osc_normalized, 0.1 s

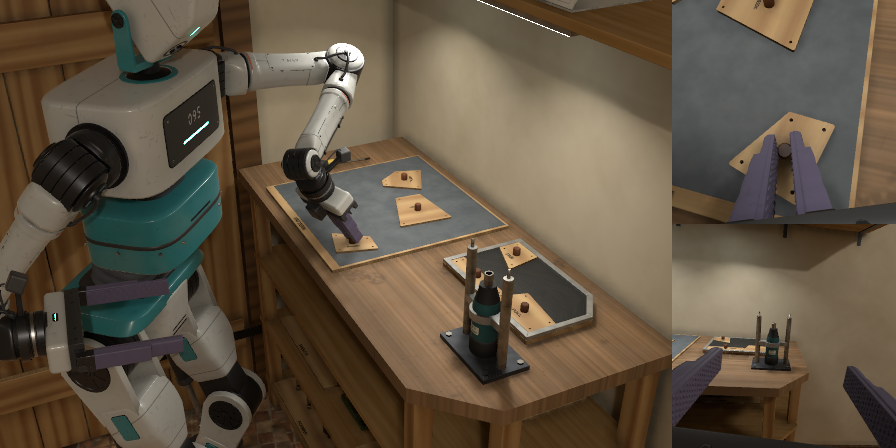R 264 -365 248, 81 58 -7, 58 -81 -6, 128. L 351 279 35, 26 47 -85, 87 -49 -1, 14. Camera 802 -1203 925, -27 83 -49, 95 30 -3

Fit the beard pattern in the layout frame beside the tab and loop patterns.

[0.000, 0.000, 0.000, 0.000, 0.000, 0.000, -1.00, -0.004, -0.004, 0.032, 0.000, 0.000, 0.000, 1.00]
